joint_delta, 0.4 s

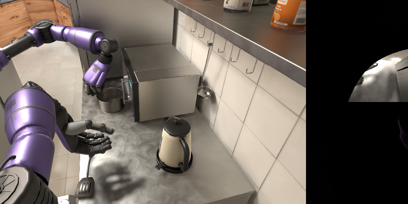R joints 107 20 -92 125 -114 102 101, 694 -99 187, 96 -6 -27, -27 -13 -95, 47, tips 26 45 217, 37 118 219, 7 119 219, -22 119 213, -48 123 191. L joints 111 49 -107 91 115 -105 -98, 660 506 85, 8 42 -90, 81 50 31, 42, tips 26 -48 217, 41 -116 219, 11 -116 219, -17 -70 115, -38 -69 104. Torso joints 401. Camera 728 -747 829, 20 78 -59, 97 -25 0

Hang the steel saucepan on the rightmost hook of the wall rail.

R500500500500500500500499t500500500i500500500m500500500l500500500 L500500500500500500500492t500496500i500503500m500505500r500500501l500500500
